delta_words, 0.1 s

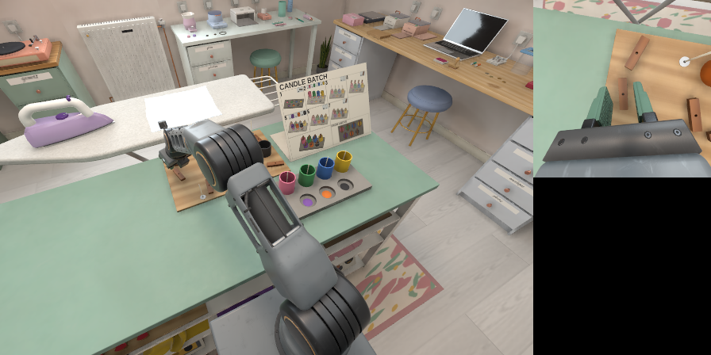R -328 603 623, -40 83 38, 68 -1 73, 35. Base. Head -26 48. Camera 687, 0 74 67, 100 0 0

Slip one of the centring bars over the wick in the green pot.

R left 8 down 17 tipaway 0 B500500500
